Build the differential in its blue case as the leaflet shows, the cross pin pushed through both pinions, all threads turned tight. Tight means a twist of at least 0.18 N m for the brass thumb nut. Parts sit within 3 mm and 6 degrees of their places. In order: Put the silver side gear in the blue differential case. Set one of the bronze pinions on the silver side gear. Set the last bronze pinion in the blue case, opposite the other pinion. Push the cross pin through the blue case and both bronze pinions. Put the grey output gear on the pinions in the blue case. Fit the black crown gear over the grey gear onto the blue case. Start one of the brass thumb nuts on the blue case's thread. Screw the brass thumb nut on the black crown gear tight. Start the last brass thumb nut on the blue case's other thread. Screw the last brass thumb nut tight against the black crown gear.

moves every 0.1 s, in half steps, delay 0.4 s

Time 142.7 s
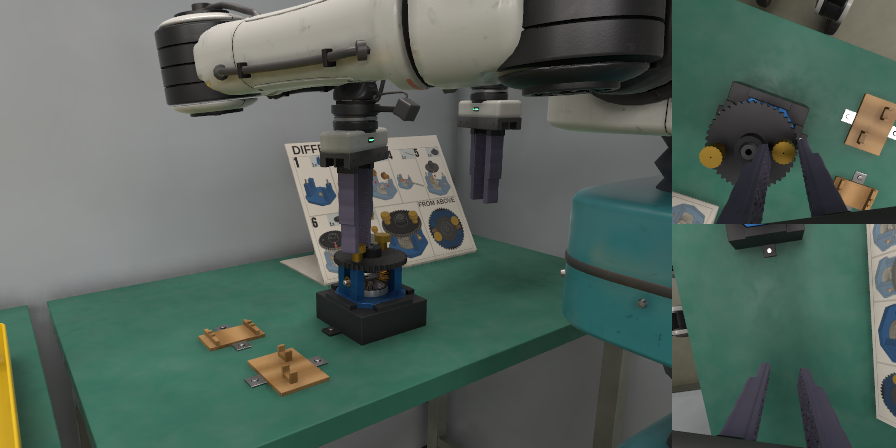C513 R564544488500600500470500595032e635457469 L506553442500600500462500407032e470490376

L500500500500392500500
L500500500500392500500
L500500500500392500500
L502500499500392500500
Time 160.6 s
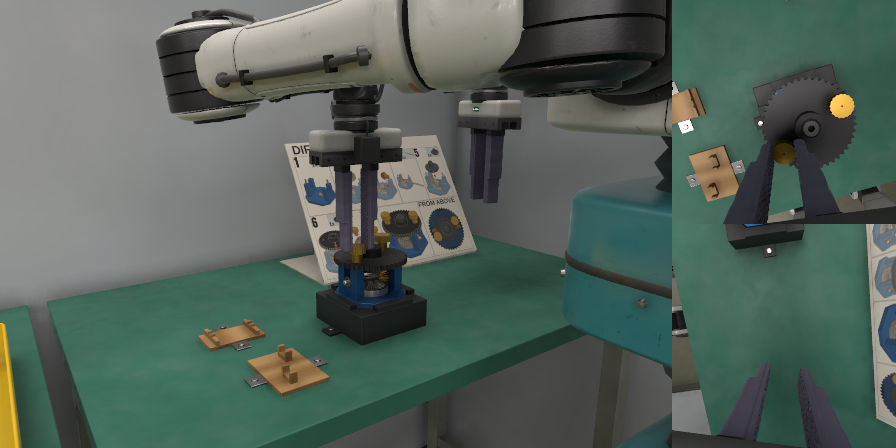C513 R564544488500600500470500595032e634457468 L506553443501600500594500534024e471492376

L497500499500610500500
L497500499501610502500
L497500499503610501500
L497500499502610499500
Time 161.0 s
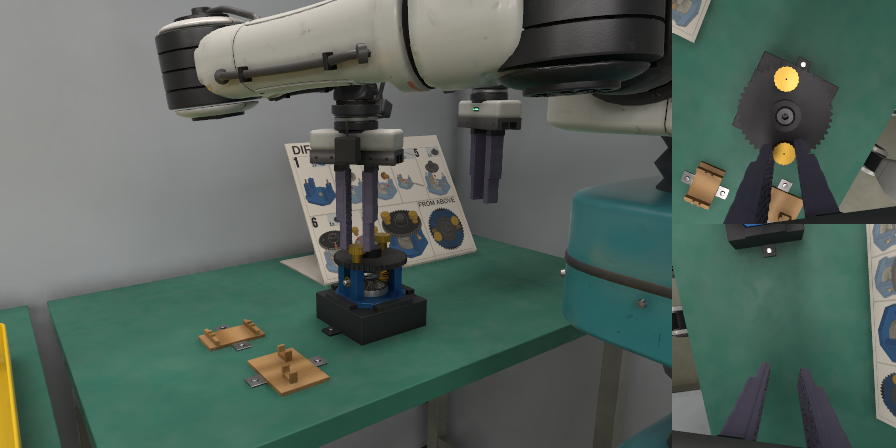C513 R564544488500600500470500595032e634457468 L506553443501600500588499453024e470491376

L498500501500610500500
L498500501501610502500
L498500501503610501500
L498500501503610501500
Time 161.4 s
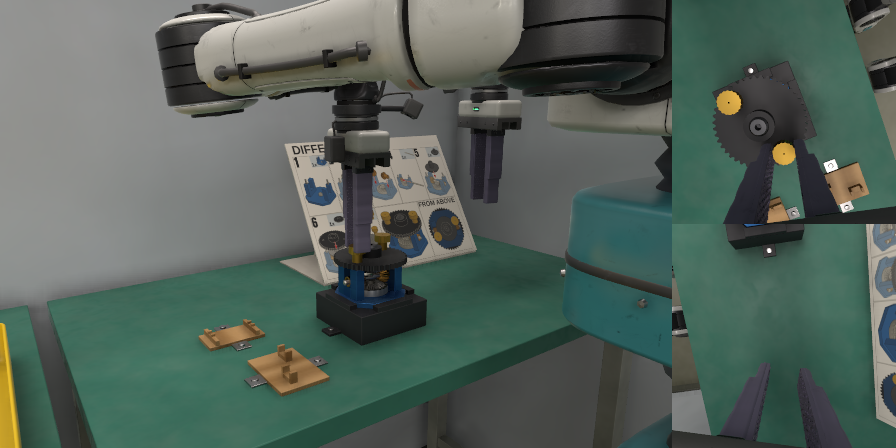C513 R564544488500600500470500595032e634457468 L506553442501600500525500403024e470491376

L498500501502610499500
L498500501500606500500
L498500501500580500500
L498500501501554502500
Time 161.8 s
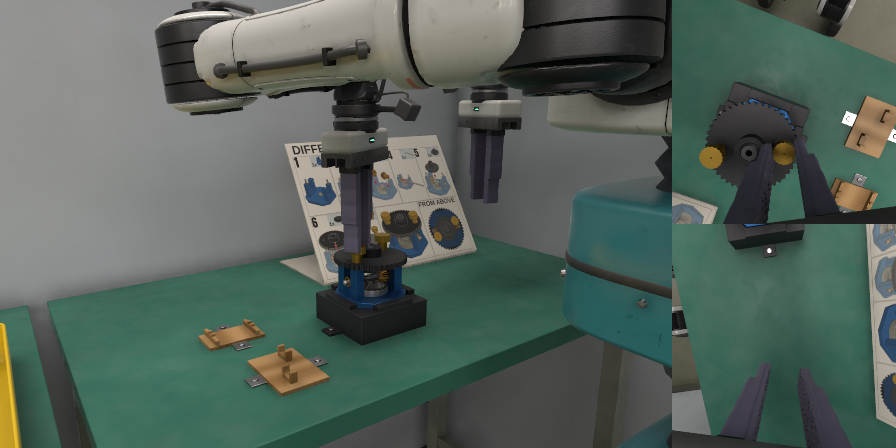C513 R564544488500600500470500595032e634457468 L506553442501600500446500416024e470490376

L500500500500538500500
L499500498500530500500
L499500498500528500500
L498500501500526500500
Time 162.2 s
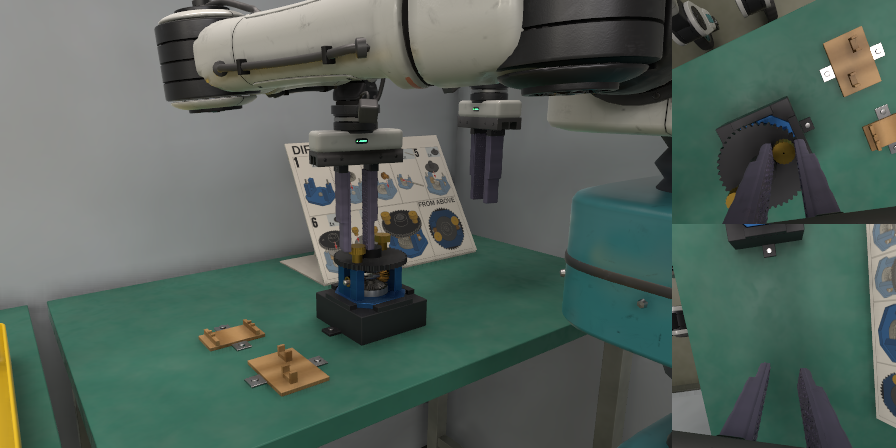C513 R564544488500600500470500595032e634457468 L506553443501600500404501473025e470490376

L498500501500516500500
hold
hold
L498500501500512500500
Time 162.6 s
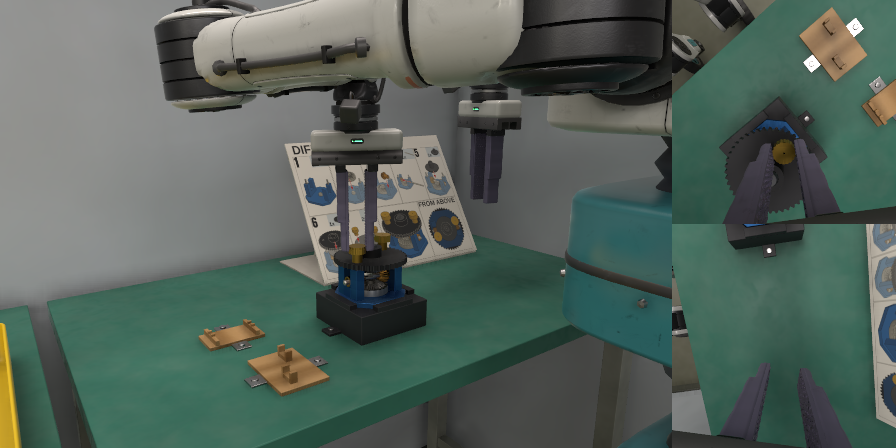C513 R564544488500600500470500595032e634457468 L506553442501600500400501498024e470490376

L498500501500524500500
L499500498501528502500
L499500498501528502500
L498500501500518500500
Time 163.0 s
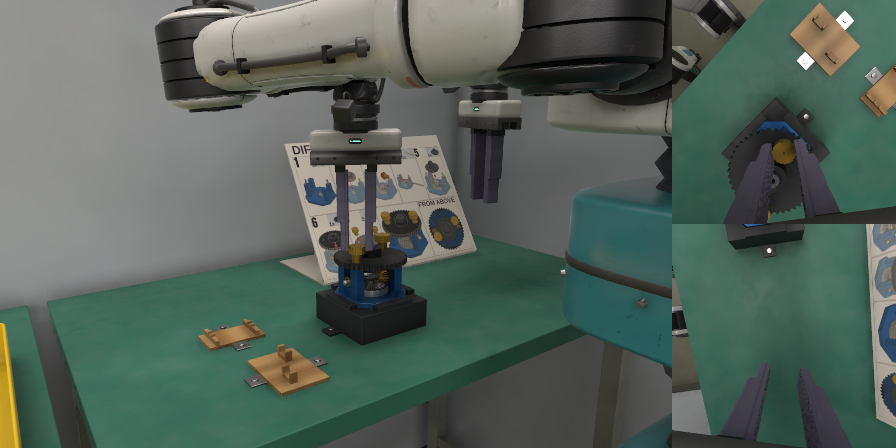C513 R564544488500600500470500595032e634457468 L506553443501600500400501505024e470489376

hold
hold
L498500501500502500510
L498500501500502500508
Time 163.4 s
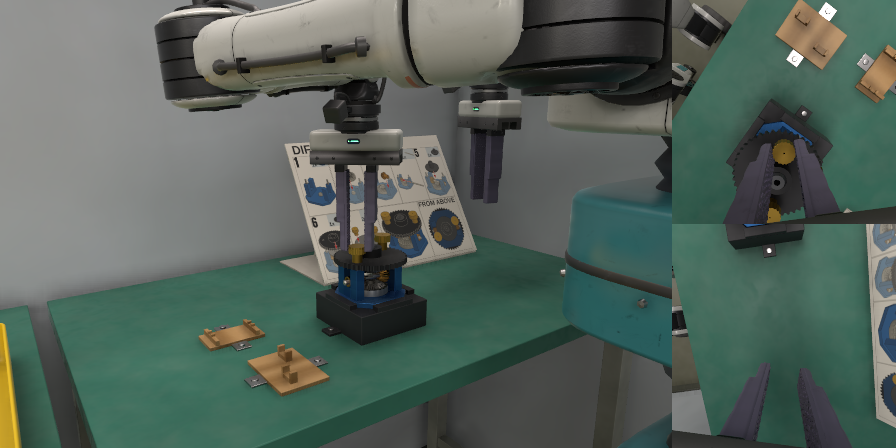C513 R564544488500600500470500595032e634457468 L506553442500600500403500523025e470489376

hold
hold
L502496499
L502480499
L500460500500500500528
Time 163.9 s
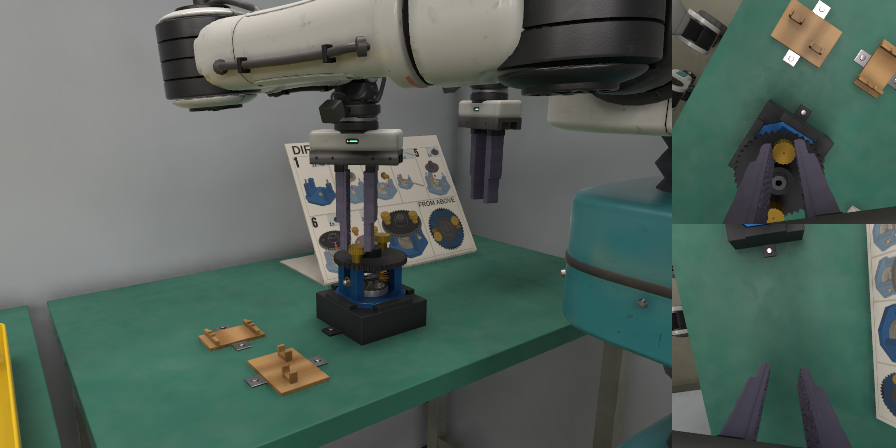C513 R564544488500600500470500595032e634457468 L506553442500600499403500526028e470489376

L500436500
L502418499
L502424499
L500444500500500500500
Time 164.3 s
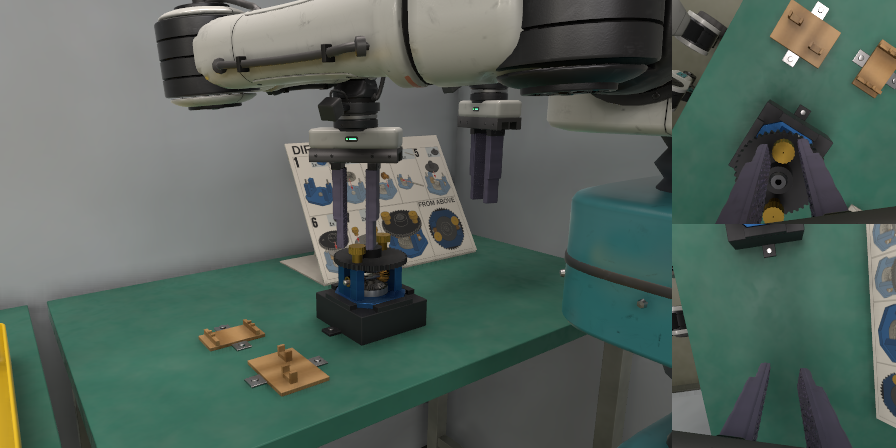C513 R564544488500600500470500595032e634457468 L506552442501600500404501526032e470489376

L500470500
L500490500
hold
hold
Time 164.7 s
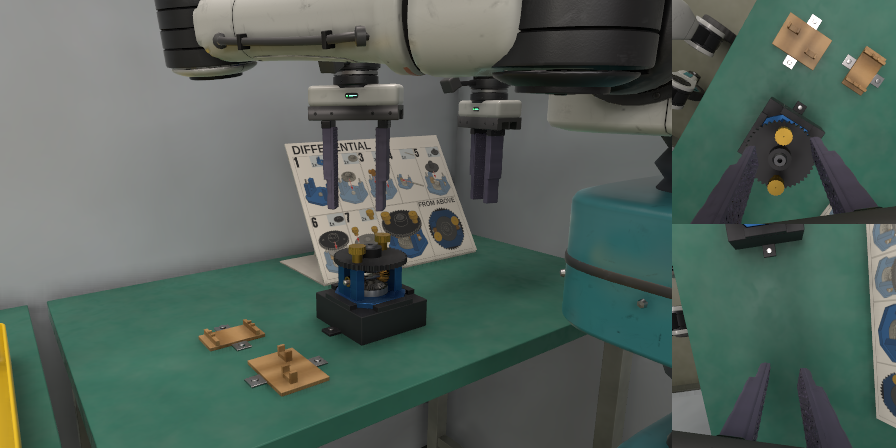C513 R564544488500600500470500595032e634457468 L506536442500600500403500526060e471481377

hold
hold
hold
hold
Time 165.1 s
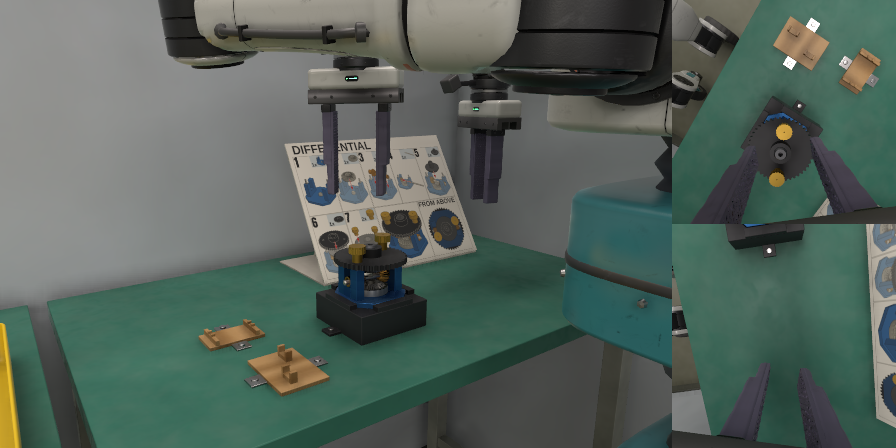C513 R564544488500600500470500595032e634457468 L506532442501600500404501526060e471479377

hold
hold
hold
hold
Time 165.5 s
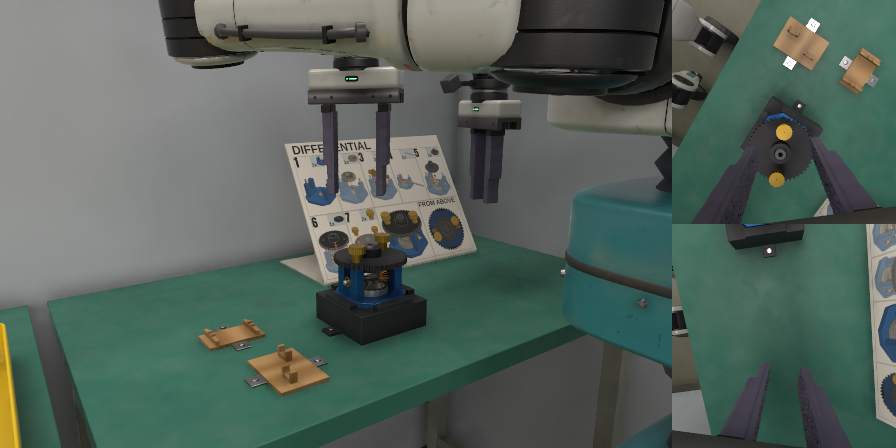C513 R564544488500600500470500595032e634457468 L506532442500600500404501526060e471479377

hold
hold
hold
hold
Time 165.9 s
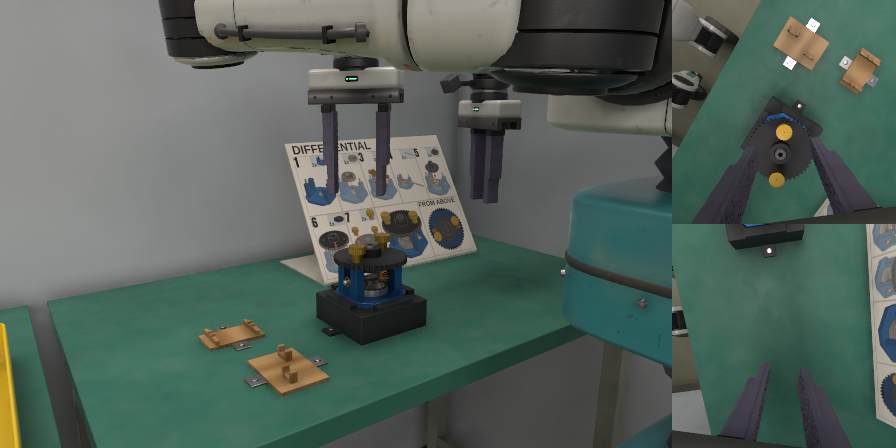C513 R564544488500600500470500595032e634457468 L506532442501600500404501526060e471479377

done
